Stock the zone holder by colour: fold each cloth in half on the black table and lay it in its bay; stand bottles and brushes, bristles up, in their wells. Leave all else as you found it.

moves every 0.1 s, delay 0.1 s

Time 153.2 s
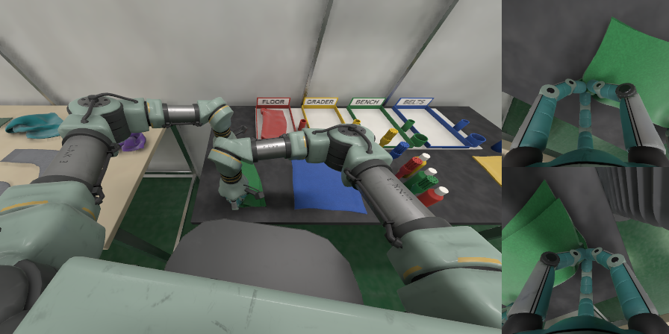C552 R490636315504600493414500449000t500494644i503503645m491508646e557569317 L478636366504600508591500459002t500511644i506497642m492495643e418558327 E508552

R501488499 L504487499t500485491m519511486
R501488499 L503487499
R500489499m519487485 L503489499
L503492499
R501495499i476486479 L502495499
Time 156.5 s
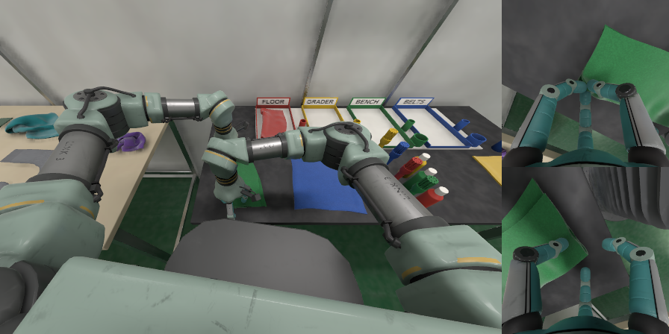C552 R487634312504600493414500449059t500462647i532519647m467519647e554568316 L480631366504600508591500459002t500512644i506497642m493496643e418556327 E508552

R501506499
hold
R502502499
R503501499
R504501499
R506500498
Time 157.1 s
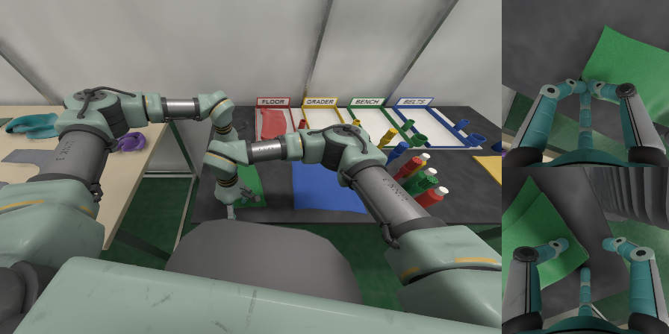C552 R487636312504600493414500449059t500463646i532519647m467519647e554569316 L480631366504600508591500459002t500512644i506497642m493496643e418556327 E508552

R507500498
R508500498
R508500498t500497501
R508500498t500496501
R507500498t500495501
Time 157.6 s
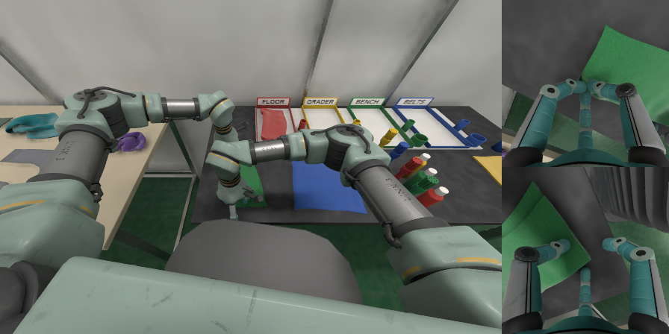C552 R489636312504600493414500449057t500466646i532519647m467519647e557569316 L480631366504600508591500459002t500512644i506497642m493496643e418556327 E508552

R506500499t500494501
hold
Rt500493501
hold
Rt500493501
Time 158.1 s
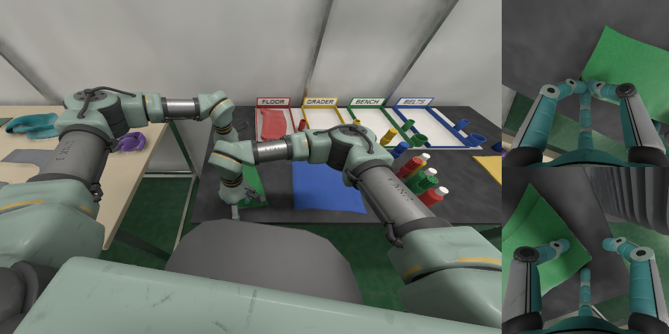C552 R490636312504600493414500449059t500463646i532519647m467519647e557569316 L480631366504600508591500459002t500512644i506497642m493496643e418556327 E508552

hold
R502501499t500498501i499499500m501499500
R501501500499500499500t500506499i491495498m509495498
R501502500t500504501i496498500m504498500
R501502500498500498500t500500501i499499500m501500500
R502502500t500507499i494496498m506496498
R502503501499500498500t500504500i499499500m502499500
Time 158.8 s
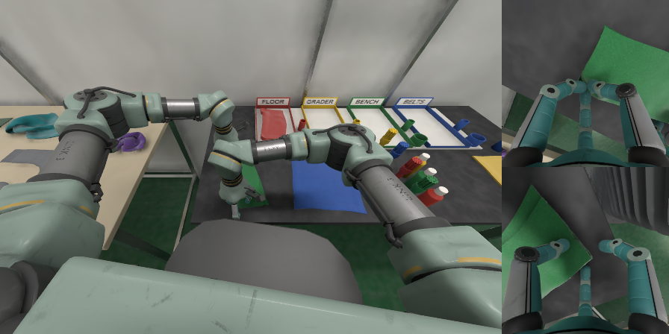C552 R490636312506599492414501449051t500465646i528516646m471517646e556569317 L479631366504600508591500459002t500512644i506497642m493496643e418556327 E508552

R503503501t500504499i495497499m504497499
R503502500499499499500t500499501i502501502m498501502
R503502500499499499500t500503501i498499501m502499501
R503503501499499498500
R504504501499500498500t500504501i496498500m503498501
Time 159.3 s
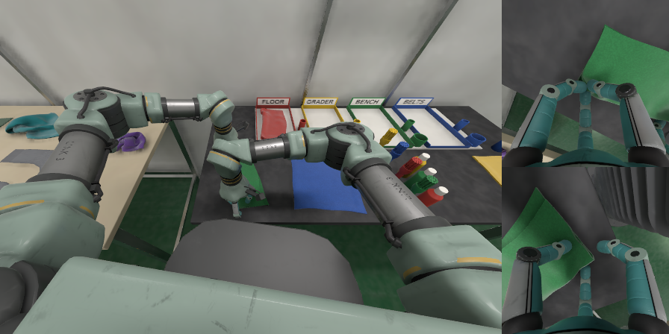C552 R491636313509599491414503449043t500469646i525514647m475515646e555568317 L479631366504600508591500459002t500512644i506497642m493496643e418556328 E508552

R504504501499500498500t500505500
R505505501499500498500t500505500i496498500
R506505501t500506500i497498500m503496500
R506505500499500498500t500506500i496497500
R507505500t500506499
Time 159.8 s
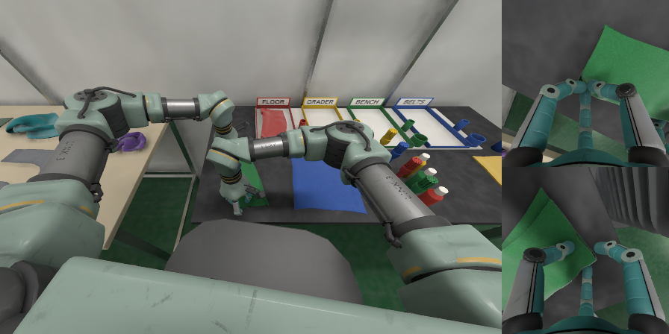C552 R492636314511599491414505449036t500474647i520512647m477518646e555567317 L480631366504600508591500459002t500512644i506497642m493496643e418556328 E508552

R506505500t500504499i496498500m497497500
R506504500t500508497i492496496m506492497
R506504500t500515493i483490490m516486492
R506503500t500521489i476486483m524481486
R504502499t500518491i482489487m519487488
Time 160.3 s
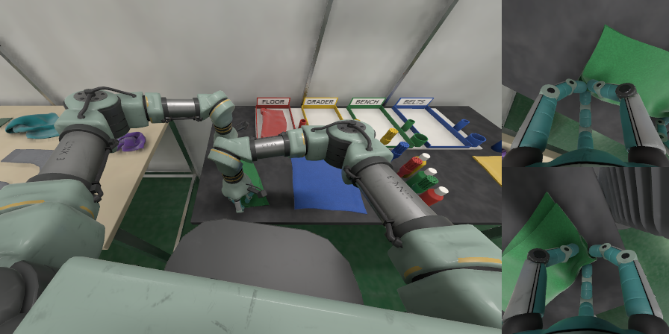C552 R494637315512599491414506449012t500484643i508504641m486509642e556567317 L480631366504600508591500459002t500512644i506497642m493496643e418556327 E508552

R503501499t500514494i485492491m516491491
R504500499t500513494
R504500500
R505501500t500514493i485491490m517490490
R506501500i484491489
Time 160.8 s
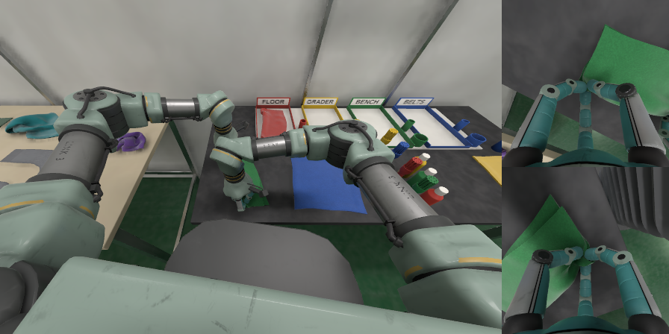C552 R495637315512599490414505449007t500488643i507504641m487508642e557567317 L480631366504600508591500459002t500512644i506497642m493496643e418556327 E508552

R506501501
hold
R504501500i484490489m518489489
Rt500513493
hold
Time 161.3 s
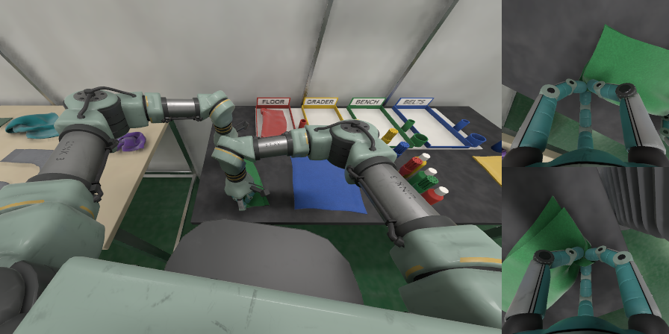C552 R496637315512599490414505449007t500489643i506505641m488508642e558567317 L480631366504600508591500459002t500512644i506497642m493496643e418556328 E508552

hold
R504496499501500501500 L503495499
R504491499502500502500 L505491499501501501500
R504485498502500503500 L507485499501502501500
R503480497502500503500t500514492i483490488m518489489 L508482498501503501500
R503476497502500503500t500509496i489493494m512493494 L508480498
R502473497503500503500t500504499i496497499m505497499 L509479498501502500500
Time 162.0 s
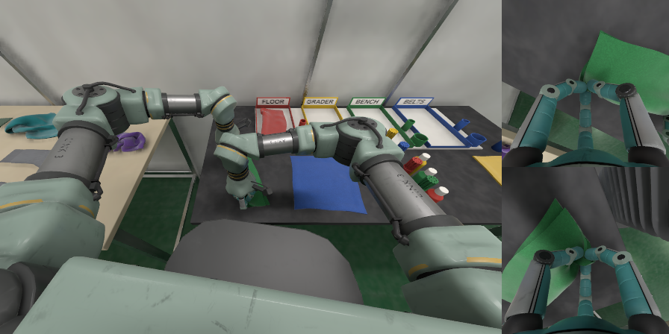C552 R496631315509599493414504449007t500488644i506504642m487508643e561564317 L482626366503600509590501457002t500512644i506497642m493496643e419552328 E508552

R502472498503500503500m505496498 L509477499502502501500
R502471498503500503500i494497497m507496497 L510476499502502501500
R503470499502500503500t500507497i494496497 L510474499501502501500
R503469498502500503500 L510474499501502501500
R503469498502500503500 L509473499501502501500
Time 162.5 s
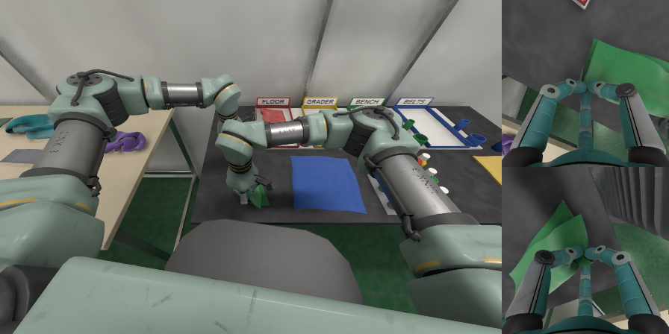C552 R497620315504600496414502449008t500487645i507504643m486508644e564557318 L485617366502599511589503454002t500512644i506497642m493496643e422547329 E508552

R502469498503500503500i493496497m508495496 L508473499501502501500
R502470498503500503500 L507473500501503500500
R502470499503500503500 L506474500501502500500
R501471500503500503500i493496496 L505474501503502500500
R501471502504500503500 L505473503505501500500
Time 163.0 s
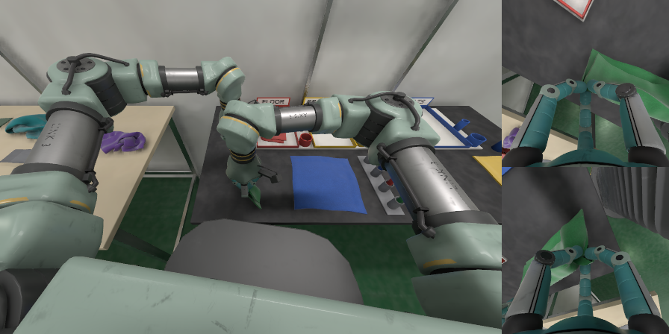C552 R497609315500600500414500449008t500487645i507504644m486508644e567550317 L488607367502599512588504452002t500512644i506497642m493496643e423540329 E508552

R501471505505500504500 L504472506506501500500
R501470509506500504500 L504471509506500500500
R501469513506500504500 L504470513506500500500
R500469517506500504500 L504469517507500499500
R500469520506500504500 L503469520507500499500
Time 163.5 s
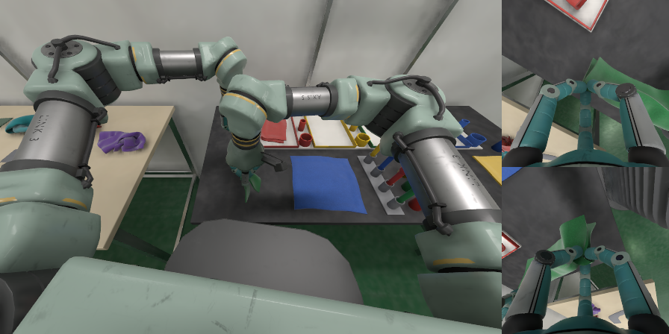C552 R497597319495600508414500449008t500487645i506504643m486507645e570542317 L489596371503598520587508452002t500512644i506497642m493496643e424533328 E508552

R500469523506500503500 L503469522507500499500
R500470525506500503500 L503470524507500499500
R500471526506500504500 L503470525507500499500
R500473526506500504500 L502472526507500499500
R500474527506500504500 L501472526507500500500
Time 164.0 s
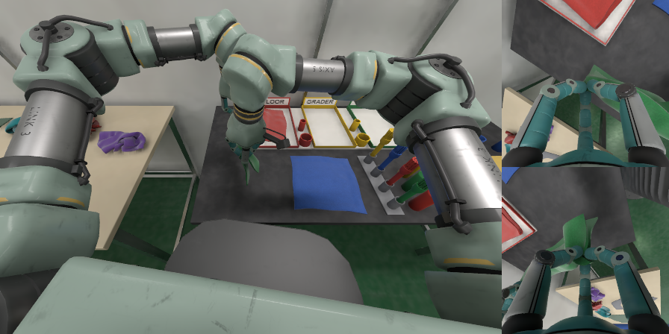C552 R497587329491598515414499449008t500487645i506504643m486507645e571536316 L490586381504596529587510452002t500511644i506497642m493496643e427529327 E508552

R500476526506500504500 L501475526507500500500
R500478526506500504500 L501477525507500500500
R500480526506500504500 L501479526508500499500
R500481527506500504500 L500480526508500499500
R499482528506500504500 L499481528508500499500
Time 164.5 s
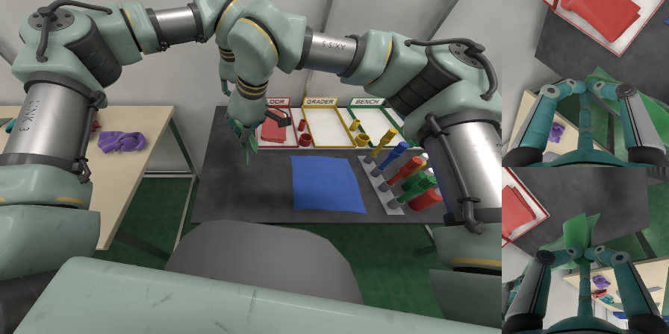C552 R496577341485596523414499449008t500487645i506504643m486507645e573531314 L490576393505592538588515454002t500511644i506497642m493496643e431525327 E508552

R498482530506500504500 L498482530508500499500
R497483532506500504500 L497482532508500499500
R497483533506500504500 L497482533508500499500
R497484534506500504500 L497483534509500499500
R497484534506500504500m509496496 L497483534509500499500
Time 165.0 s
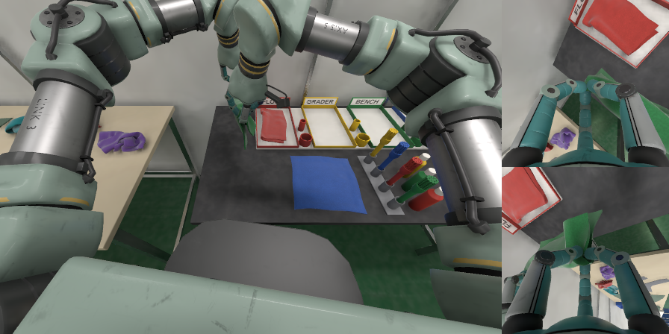C552 R495571355480593530414498448008t500487645i506504643m486507645e572530314 L489569407506588548588518456002t500511644i506497642m493496643e436524328 E508552

R497485535506500504500 L496485534509500499500
R497486534506500504500 L496485533508500499500
R497488533506500504500t500508497 L496486532508500499500
R497489530506500504500 L496487530508500499500
R497490527506500504500 L496489527509500499500
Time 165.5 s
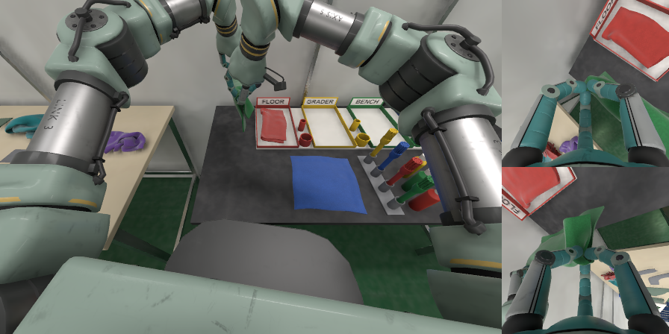C552 R493566369475590537415497448008t500487646i506504643m486508645e568530315 L487563421508582557588521458002t500511644i506497642m493496643e443526329 E508552

R498491524506501504500m509495495 L497491524509500499500
R498493520506501504500t500508496i493495496 L497492520509500499500
R498494516506500504500 L498493515508500499500
R499496510 L498495509
hold
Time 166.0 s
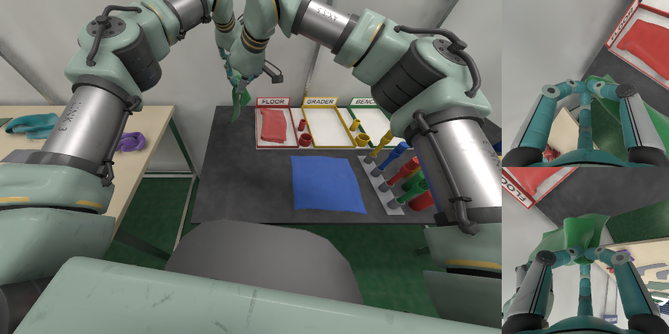C552 R492563378470585543415496448008t500488646i506504643m486507645e566531315 L486561430509575565588524460002t500511644i506497642m493496643e447528330 E508552

hold
hold
hold
hold
hold
